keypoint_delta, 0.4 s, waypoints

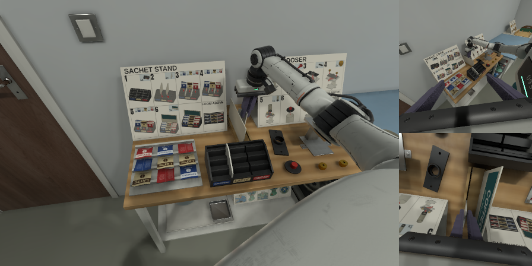R 198 482 615, -2 99 14, -99 1 -15, 11. L -211 108 94, 47 53 70, 85 -7 -52, 128. Base. Camera 570, 0 70 72, 100 0 0

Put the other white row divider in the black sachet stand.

R499496500490500498511500502 B500500500
